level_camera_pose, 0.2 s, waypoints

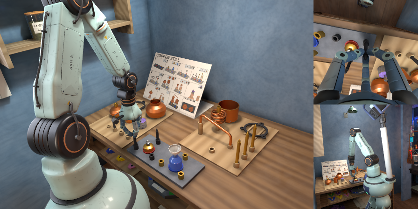R -148 593 809, 1 100 -3, -43 3 90, 7, tips 0 -12 146, 10 5 146, -9 5 146. Base. Camera 1472, -4 49 87, 100 8 0
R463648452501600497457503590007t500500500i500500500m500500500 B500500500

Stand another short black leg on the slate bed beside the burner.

R463651452501600499457501590000t500509496i488493493m512493492
